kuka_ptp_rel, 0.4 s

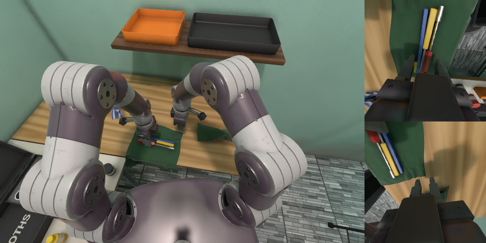R joints -22 14 37 92 0 36 -48, 409 -45 826, 0 0 -100, 94 -33 0, 24. L joints -15 12 34 108 0 26 -94, 370 105 809, 0 0 -100, -94 33 0, 54. Torso joints 596. Base. Head -6 56. Camera 12 -7 1460, 55 -6 -83, -10 -100 0

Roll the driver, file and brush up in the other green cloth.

L: PTP_REL {A1 0.02, A2 -0.81, A3 -0.52, A4 0.33, A5 0.00, A6 1.00, A7 -0.02}
